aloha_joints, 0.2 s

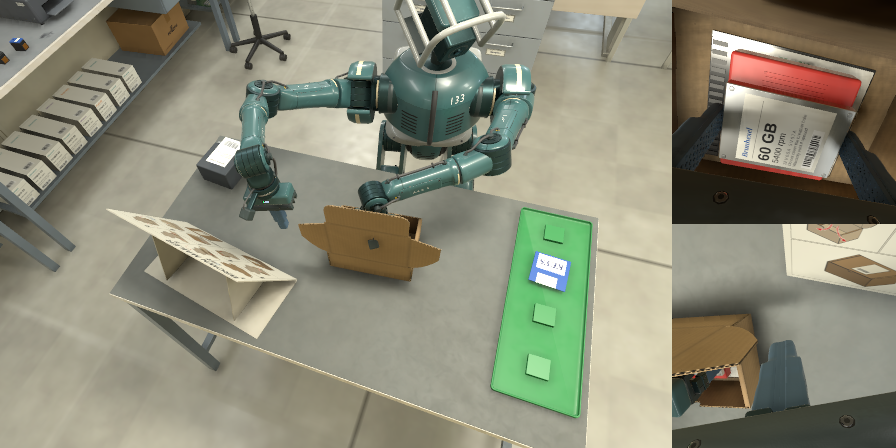R joints 125 49 -111 69 -65 96 -162, 532 -346 199, 8 15 -99, 3 -99 -15, 0. L joints 105 -13 -104 57 111 -84 61, 473 -128 47, 0 0 -100, -11 -99 0, 100. Torso joints 255. Base. Camera 1079 -39 1059, -54 -17 -83, -16 98 -9
[1.825, -0.228, -1.814, 0.996, 1.942, -1.461, 1.059, 0.90, 2.175, 0.851, -1.937, 1.204, -1.129, 1.681, -2.824, 0.00, 0.255, 0.000, 0.000, 0.000]

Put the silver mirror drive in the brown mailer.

[1.829, -0.227, -1.809, 0.994, 1.943, -1.466, 1.058, 1.00, 2.175, 0.851, -1.937, 1.204, -1.129, 1.681, -2.824, 0.00, 0.255, 0.000, 0.000, 0.000]
